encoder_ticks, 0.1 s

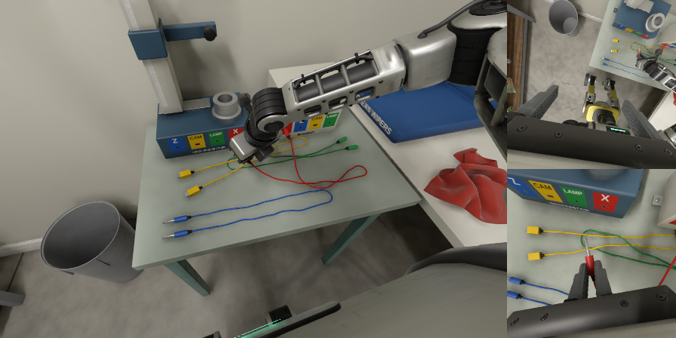R joints 92 38 -116 108 62 -53 61, 471 -121 91, 35 13 -93, 36 -93 0, 12. L joints 166 20 -136 66 154 -115 30, 357 189 606, 0 0 -100, 0 -100 0, 110. Torso joints 432. Base. Head -18 52. Camera 111 -23 518, 59 -19 -79, -31 -95 0
3094,2477,727,3278,2757,1440,2743,12,3936,2272,498,2799,3796,743,2394,110,432,0,0,2048,1844,2639

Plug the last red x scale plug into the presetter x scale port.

3076,2451,745,3257,2736,1394,2853,0,3937,2272,498,2798,3796,743,2394,110,432,0,0,2048,1846,2638
